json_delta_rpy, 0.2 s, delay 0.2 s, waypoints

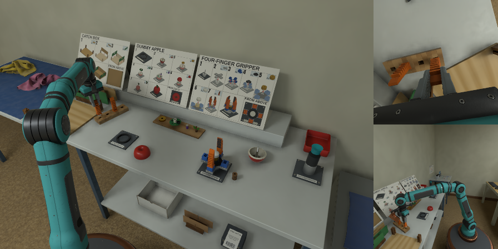R -137 763 123, 0 0 -100, -61 -79 0, 21. Base. Camera 563 -353 891, -13 78 -61, 99 15 -3

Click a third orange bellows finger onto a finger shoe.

{"arm": {"position": {"x": 70.5, "y": -31.5, "z": 57.0}, "rotation": {"roll": -0.1, "pitch": 0.1, "yaw": -17.9}, "grip": 0.00}, "base": {"forward": 0.7, "left": 0.1, "turn_left": 0.0}}
